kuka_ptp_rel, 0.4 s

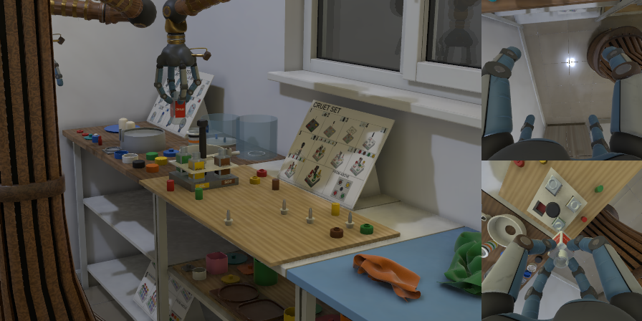R joints 12 90 -111 120 78 -72 -64, 436 88 298, 0 0 -100, -99 11 0, 36, tips 0 -28 178, 27 0 177, 0 27 178, -29 0 177. L joints 21 68 101 131 -66 -97 -21, 111 655 309, 0 0 -100, 66 -75 0, 195, tips 0 110 179, 110 0 179, 0 -110 179, -110 0 179. Torso joints 559. Base. Camera -548 -2062 698, 48 84 -25, 87 -49 0

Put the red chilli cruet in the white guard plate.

R: PTP_REL {A1 1.56, A2 2.19, A3 2.50, A4 -7.87, A5 5.90, A6 0.01, A7 -13.12}
R: GRIP(21.0)
L: PTP_REL {A1 0.04, A2 -0.06, A3 0.11, A4 -0.09, A5 0.12, A6 0.05, A7 0.02}
SET_torso({t1 1.0})
